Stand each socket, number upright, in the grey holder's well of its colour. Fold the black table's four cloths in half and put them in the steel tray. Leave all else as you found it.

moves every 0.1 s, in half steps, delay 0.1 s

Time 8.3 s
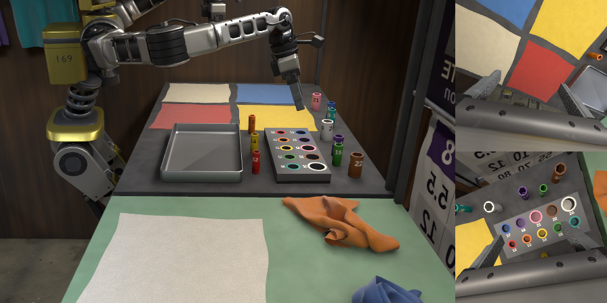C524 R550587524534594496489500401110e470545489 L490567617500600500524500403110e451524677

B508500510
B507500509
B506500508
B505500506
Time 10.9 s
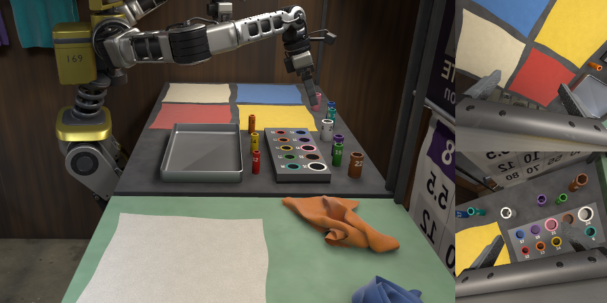C524 R559587533534594498494500400110e481545495 L494567624500600500529500404110e452524682

R517516515500498500483
R525526525500496500500
R534534530500496500485
R540540538500494500500
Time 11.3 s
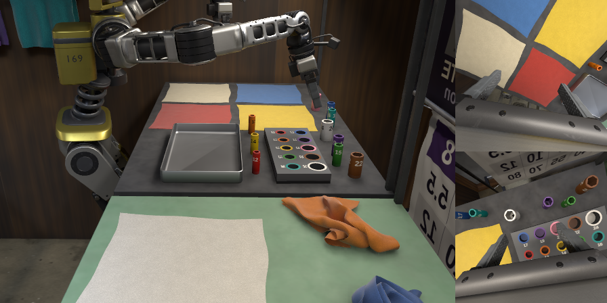C524 R563591537534594499496500400080e483546498 L494567624500600500529500404110e452524682

R544542542500494500489
R540540538500494498500
R534534532500496498493
R527526525500496500500
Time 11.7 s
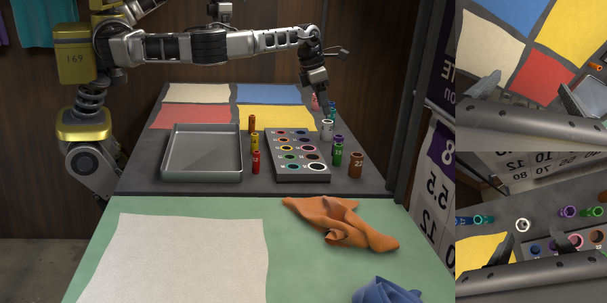C524 R572601546534594500500500400060e491549508 L494567624500600500529500404110e452524682

R523520521
R515514513500498498500
R508510508
R504504504
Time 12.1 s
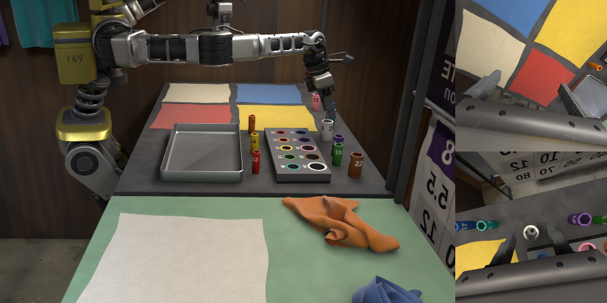C524 R576605550534594501502500400060e494551515 L494567624500600500529500404110e452524682

R502500502500500500497
R500500500500500500497
hold
hold
hold
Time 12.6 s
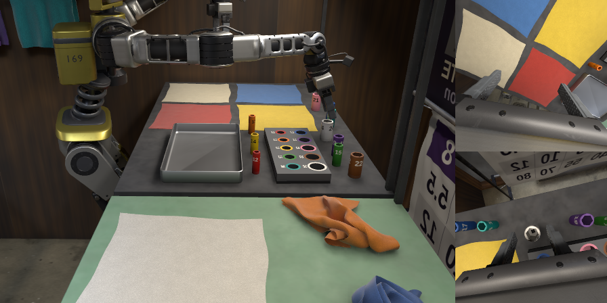C524 R577605550534594501502500400057e494552515 L494567624500600500529500404110e452524682

R500510500
R500522500
R500534498e504510502
R500540498e502508502
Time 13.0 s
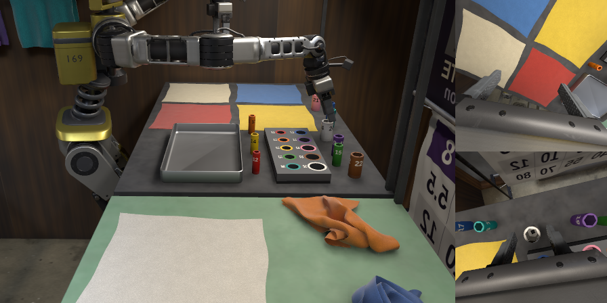C524 R577608550534594501502500400057e494553515 L494567624500600500529500404110e452524682

R500536500
R500528500
R500520500
R500512500
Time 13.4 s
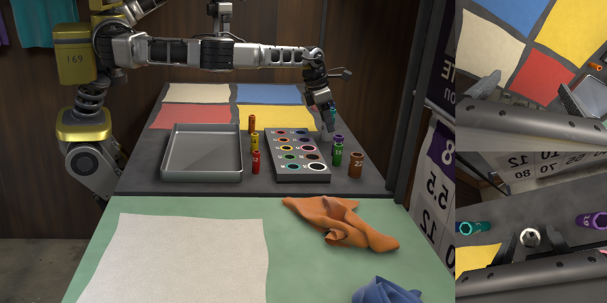C524 R577616550534594501502500400057e495555516 L494567624500600500529500404110e452524682

hold
R500502500
hold
R500500500
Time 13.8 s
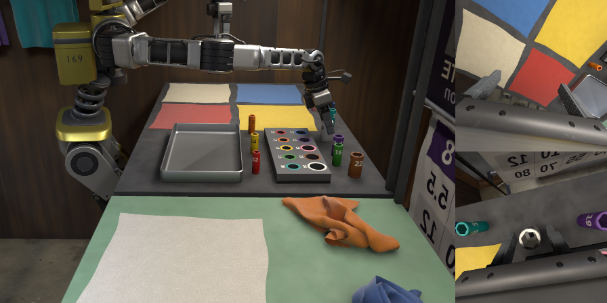C524 R577617550534594501502500400057e495556516 L494567624500600500529500404110e452524681

R500498500500500500460
R500498500500500500460
R500500500500500500460
R500500500500500500490
